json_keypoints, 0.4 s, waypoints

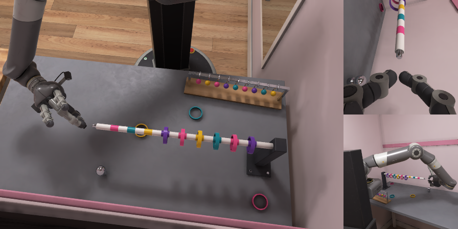R 533 -433 1005, 78 61 -15, 25 -9 97, 2, tips 0 -18 176, 30 124 157, 0 7 178, -30 124 157. Base. Camera 881 -191 1784, -37 7 -92, 20 98 0
{"arm": {"points": [438.8, -505.8, 1022.5, 530.0, -432.3, 994.5, 535.4, -434.2, 1015.7], "thumb": [0.0, -18.2, 175.8], "index": [30.3, 124.2, 157.1], "middle": [0.0, 7.1, 178.5], "ring": [-30.3, 124.3, 157.4]}, "base": [0.0, 0.0, 0.000]}

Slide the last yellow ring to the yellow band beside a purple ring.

{"arm": {"points": [412.7, -477.1, 1029.7, 491.7, -405.9, 960.4, 510.2, -396.5, 1040.3], "thumb": [0.0, -45.1, 175.9], "index": [30.3, 124.5, 156.8], "middle": [0.0, 43.4, 178.4], "ring": [-30.3, 124.8, 157.3]}}
